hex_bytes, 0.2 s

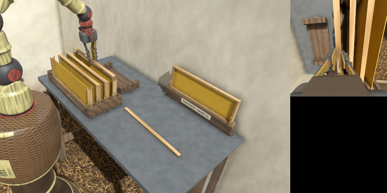R -268 679 1330, 9 99 8, -74 12 -66, 18. Base. Camera 895, 5 58 82, 100 -8 0

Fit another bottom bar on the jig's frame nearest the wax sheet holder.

8017E782D800800800F03800800800
